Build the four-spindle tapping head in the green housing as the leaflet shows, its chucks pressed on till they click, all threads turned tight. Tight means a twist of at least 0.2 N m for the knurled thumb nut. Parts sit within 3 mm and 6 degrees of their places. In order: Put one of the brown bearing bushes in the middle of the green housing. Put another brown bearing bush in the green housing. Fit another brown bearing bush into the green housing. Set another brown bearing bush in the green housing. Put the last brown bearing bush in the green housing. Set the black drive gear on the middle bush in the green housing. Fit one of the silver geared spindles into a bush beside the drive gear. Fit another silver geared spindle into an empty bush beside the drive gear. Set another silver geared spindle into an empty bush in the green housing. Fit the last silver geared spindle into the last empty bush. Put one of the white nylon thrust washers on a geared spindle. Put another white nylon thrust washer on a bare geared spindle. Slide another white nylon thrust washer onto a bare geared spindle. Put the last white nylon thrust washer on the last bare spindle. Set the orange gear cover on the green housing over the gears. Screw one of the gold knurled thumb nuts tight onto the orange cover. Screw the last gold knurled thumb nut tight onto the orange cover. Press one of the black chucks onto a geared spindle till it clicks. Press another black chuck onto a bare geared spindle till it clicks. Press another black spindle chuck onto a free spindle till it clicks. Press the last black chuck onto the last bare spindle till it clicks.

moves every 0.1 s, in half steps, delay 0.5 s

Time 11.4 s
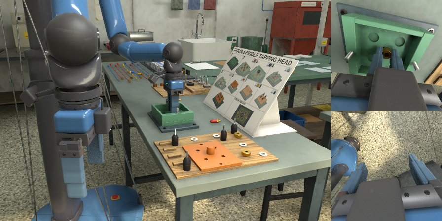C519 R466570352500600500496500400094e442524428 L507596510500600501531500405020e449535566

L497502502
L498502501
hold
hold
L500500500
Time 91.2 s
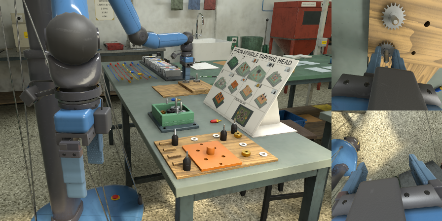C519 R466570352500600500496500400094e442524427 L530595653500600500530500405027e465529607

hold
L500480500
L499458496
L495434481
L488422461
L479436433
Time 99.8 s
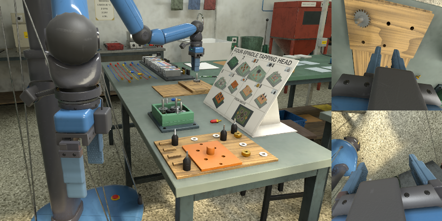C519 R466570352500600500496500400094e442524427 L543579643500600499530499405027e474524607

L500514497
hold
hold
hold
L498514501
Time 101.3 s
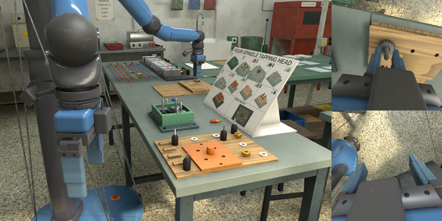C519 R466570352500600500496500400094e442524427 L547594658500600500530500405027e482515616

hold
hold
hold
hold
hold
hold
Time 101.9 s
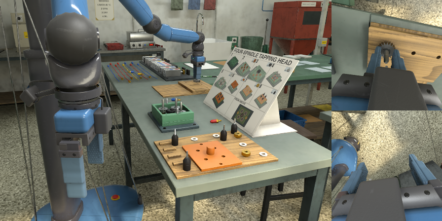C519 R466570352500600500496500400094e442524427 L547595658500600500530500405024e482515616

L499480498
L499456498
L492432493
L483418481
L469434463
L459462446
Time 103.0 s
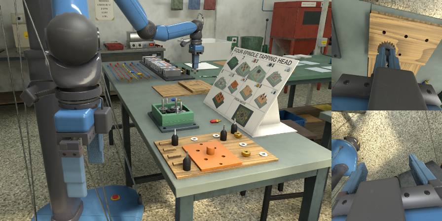C519 R466570352500600500496500400094e442524428 L541577651501600500530500405010e473524609

L471498396
L472500395
L472500395
L472500395
L475500396
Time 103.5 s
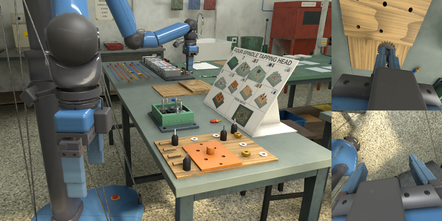C519 R466570352500600500496500400094e442524428 L532576627500600500530500405010e461532596

L475498396
L475498396
L477500394
L477500394
L477498394
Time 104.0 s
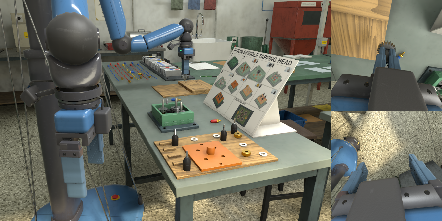C519 R466570352500600500496500400094e442524428 L524576596500600501530500405010e447537585

L475498393
L475500393
L477500394
L477498394
L478498393
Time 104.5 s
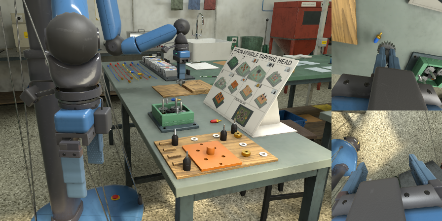C519 R466570352500600500496500400094e442524428 L517576567500600501530500405010e441538581

L478498393
L478498393
L477500391
L477502394
L479510400
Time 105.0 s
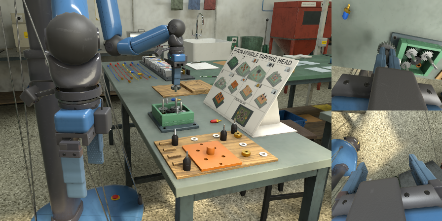C519 R466570352500600500496500400094e442524428 L510576538500600501530501405010e442538576

L481520413
L489534443
L496544472
L498542491
L499532498
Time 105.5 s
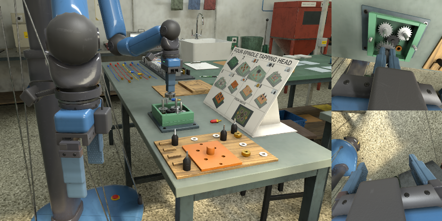C519 R466570352500600500496500400094e442524428 L503577510500600501530501405010e448535566

L500516500
L500504500
hold
hold
L500508500
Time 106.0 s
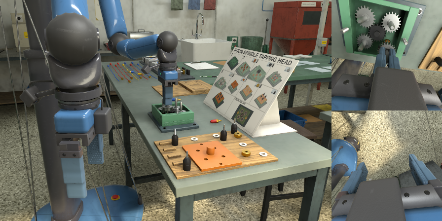C519 R466570352500600500496500400094e442524428 L501587502500600500530500405010e449535562

L501518502
L501520502
L500518500
hold
L498502501
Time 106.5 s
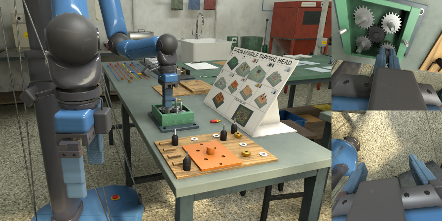C519 R466570352500600500496500400094e442524427 L501588502500600500530500405010e449535562

hold
hold
L500502500500500500517
hold
hold
hold
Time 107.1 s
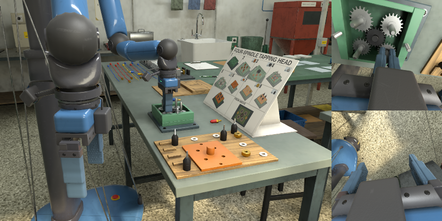C519 R466570352500600500496500400094e442524427 L502592502500600500530500405010e449535563

hold
hold
hold
hold
L500478500
L500452500
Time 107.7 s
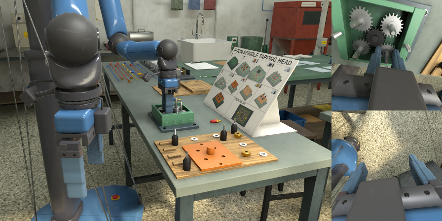C519 R466570352500600500496500400094e442524428 L502592502500600500530500405027e449535563

L500424503
L502406509500498500500
L505404526495490496500
L511416547491484492540
L516448576490476490540
L519478597492470493540
L519500607498468497540
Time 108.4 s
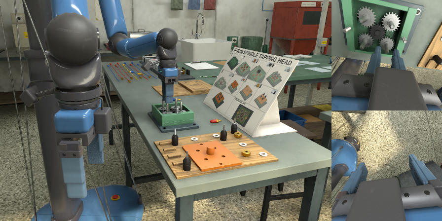C519 R466570352500600500496500400094e442524427 L502577503501600500531499405027e449534562

L517512608501468502540
L517518608502468503536
L517520608504468505500
L517520608504466505500
L517518608504466505500
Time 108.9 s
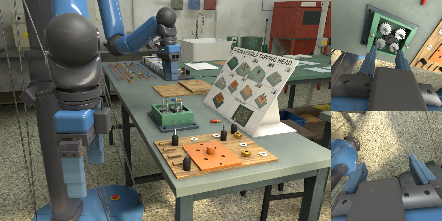C519 R466570352500600500496500400094e442524427 L506565524508599493551490415058e443537573

L517518608505468506500
L516520609505468506500
L515520607504468505500
L516518606502468506500
L517518608501466504500
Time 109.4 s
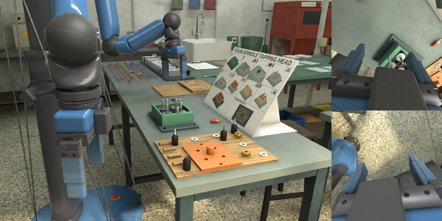C519 R466570352500600500496500400094e442524427 L511570553505600497575494434094e437538580

L517518608501466502500
L517520608503468500500
L517518608503468500500
L518518602502468499500
L516516593502472499500
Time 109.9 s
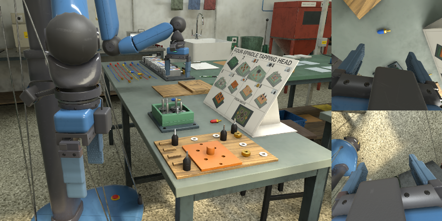C519 R466570352500600500496500400094e442524427 L515574582500600499591500459094e439538582

L511512570502480499500
L506506544502486499500
L503504520
L502500506501498502500
hold
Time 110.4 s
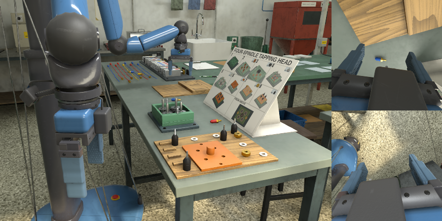C519 R466570352500600500496500400094e442524427 L519579607500600499599500485094e443538586

hold
hold
hold
B500497503
B500490510
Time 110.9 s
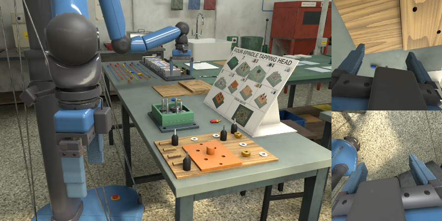C519 R466570352500600500496500400094e442524427 L521580615500600500600500494094e447537588

B499479521
B499469531
B499460539
L500496493 B499455544
B499454546
B500456545
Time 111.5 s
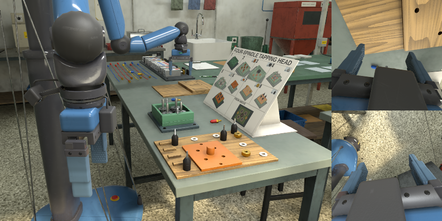C519 R471569351500600499499499400094e444524424 L518581615500600500600500497094e445537585

B500461540
B500468534
B499477525
B499487514
hold
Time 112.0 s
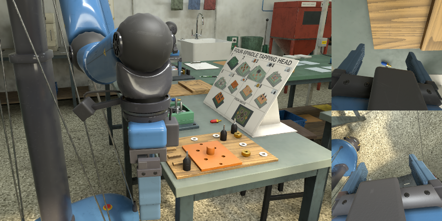C519 R499570338500600500515500401094e461524408 L502580606500600500599500513094e435537567

hold
hold
hold
hold
hold
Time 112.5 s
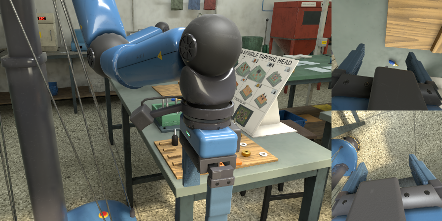C519 R513570335500600500523500403094e470524401 L495580602500600500598500521094e431537557

hold
hold
hold
hold
R509504521500500500460
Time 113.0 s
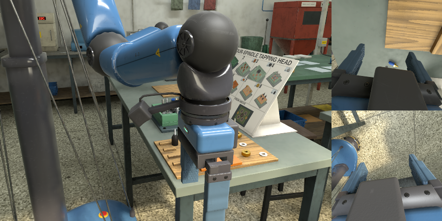C519 R513570336500600500523500403094e469524402 L495580603500600500598500521094e431537558

R519510544500500500460
R530514568500498500460
R538516589
R541518599500498500500
R541520599500498500460
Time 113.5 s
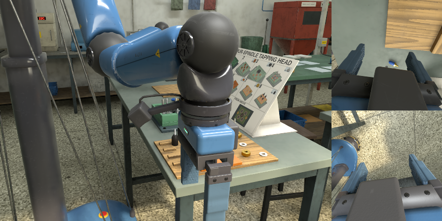C519 R513570337500600500523500403094e469525403 L495580603500600500598500521094e431537558

R541520599502498499469
R540520598502498499500
R542520597
R542520597500498500500
R541520599
